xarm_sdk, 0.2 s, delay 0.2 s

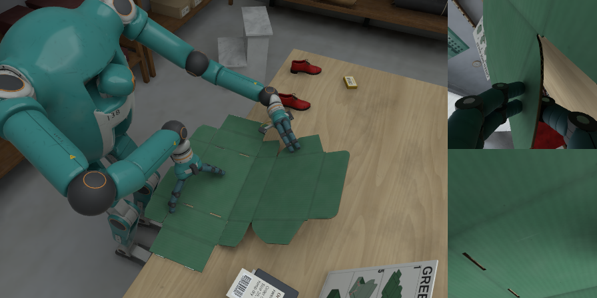R 435 -104 799, 29 -12 -95, 43 90 1, 126, tips 0 -100 126, 12 103 128, -12 103 128. L 687 109 882, 59 -80 -11, 34 37 -86, 0, tips 0 11 145, 12 -5 146, -12 -6 145. Base. Camera 721 -621 1674, -23 62 -75, 94 34 -1
right.set_servo_cartesian([435.1, -104.2, 799.2, 179.2, 18.5, 154.5])
right.set_gripper_position(850)
right.move_thumb(0.0, -100.5, 126.3)
right.move_index(11.5, 103.1, 127.8)
right.move_middle(-11.5, 102.9, 128.3)
left.set_servo_cartesian([687.0, 109.5, 881.7, -97.6, 29.6, -147.6])
left.set_gripper_position(0)
left.move_thumb(0.0, 10.8, 145.2)
left.move_index(11.5, -4.8, 145.7)
left.move_middle(-11.5, -6.1, 145.4)
base.move(0.0, 0.0, 0.0)

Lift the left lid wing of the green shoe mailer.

right.set_servo_cartesian([437.5, -105.5, 786.1, 182.6, 26.0, 154.3])
right.move_thumb(0.0, -93.5, 131.3)
right.move_index(11.5, 98.0, 131.7)
right.move_middle(-11.5, 102.5, 128.2)
left.set_servo_cartesian([665.9, 110.0, 905.5, -96.9, 44.8, -155.3])
left.set_gripper_position(2)
left.move_thumb(0.0, -1.5, 139.4)
left.move_index(11.5, 0.2, 143.7)
left.move_middle(-11.5, 1.1, 142.6)
base.move(-0.1, 0.0, 0.0)
